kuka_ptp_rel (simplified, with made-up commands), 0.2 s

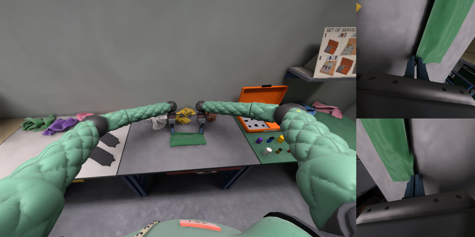R joints 70 39 -97 81 96 -88 -48, 747 -247 825, -46 1 -89, 89 0 -46, 2. L joints 66 17 -90 71 93 -92 -36, 763 -18 826, -47 1 -88, -88 0 47, 7. Torso joints 819. Base. Head -5 44. Camera 150 -10 1581, 71 -6 -70, -9 -100 0

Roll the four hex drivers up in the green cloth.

R: PTP_REL {A1 0.01, A2 -0.14, A3 0.05, A4 -0.29, A5 0.03, A6 -0.08, A7 -0.15}
R: GRIP(0.0)
L: PTP_REL {A1 -0.02, A2 -0.10, A3 0.01, A4 -0.29, A5 -0.01, A6 -0.01, A7 -0.18}
L: GRIP(6.5)
